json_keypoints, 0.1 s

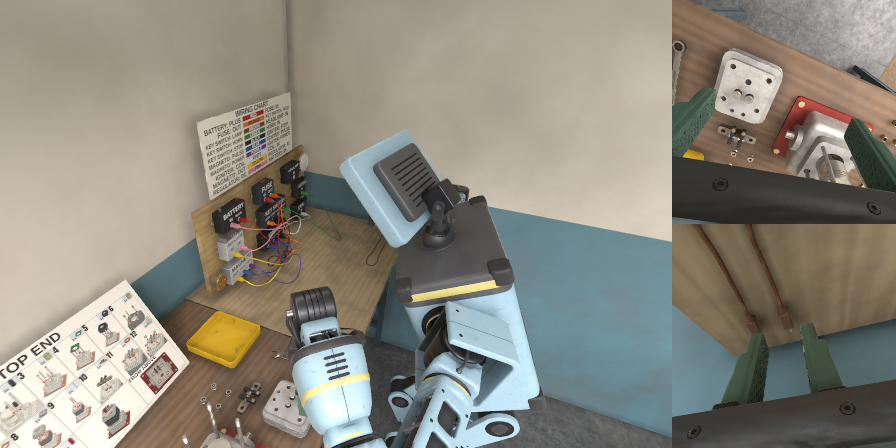R 255 -621 61, -11 -49 -86, 97 -23 0, 29. L 340 336 229, 0 0 -100, -1 100 0, 110. Base. Camera 229 747 870, 15 -84 -52, -98 -20 4
{"right": {"points": [268.5, -561.7, 164.4, 231.1, -615.5, 61.0, 278.6, -626.5, 61.0]}, "left": {"points": [339.8, 335.2, 348.7, 339.3, 400.6, 228.9, 340.4, 270.6, 228.5]}, "base": [0.0, 0.0, 0.000]}

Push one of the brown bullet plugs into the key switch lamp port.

{"right": {"points": [266.8, -564.4, 159.5, 231.1, -620.3, 56.8, 275.8, -630.2, 56.9]}, "left": {"points": [339.7, 335.2, 348.8, 339.3, 400.5, 229.0, 340.4, 270.5, 228.6]}}
